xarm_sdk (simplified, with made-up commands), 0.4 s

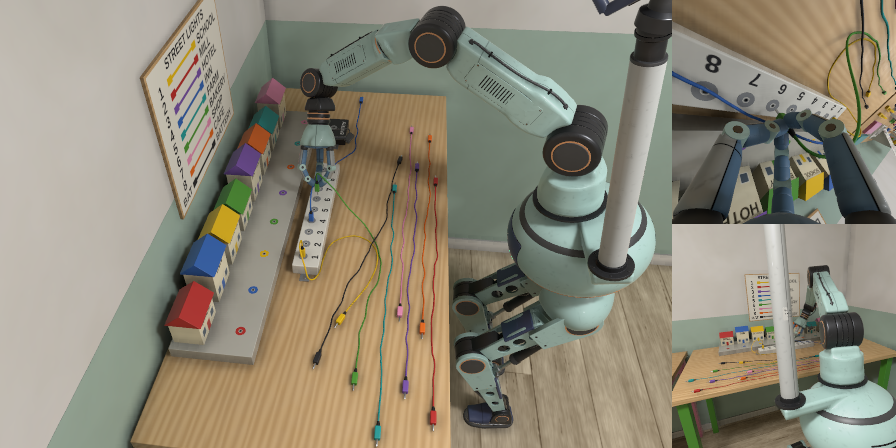R 552 -56 840, -3 54 -84, -1 84 54, 0, tips 0 -3 141, 10 2 145, -11 2 144. Base. Camera 329 1078 1790, 11 -71 -69, -99 -13 -2
arm.set_servo_cartesian([551.7, -55.7, 840.4, 147.6, -1.1, -178.7])
arm.set_gripper_position(2)
arm.move_thumb(0.0, -3.0, 141.1)
arm.move_index(10.4, 2.0, 144.6)
arm.move_middle(-10.8, 2.4, 144.3)
base.move(0.0, 0.0, 0.0)

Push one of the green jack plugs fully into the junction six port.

arm.set_servo_cartesian([553.4, -53.8, 830.5, 147.6, -1.1, -179.2])
arm.set_gripper_position(196)
arm.move_thumb(0.0, 16.8, 126.2)
arm.move_index(-24.8, -14.5, 112.6)
arm.move_middle(24.3, -14.2, 113.3)
base.move(0.1, 0.0, 0.0)
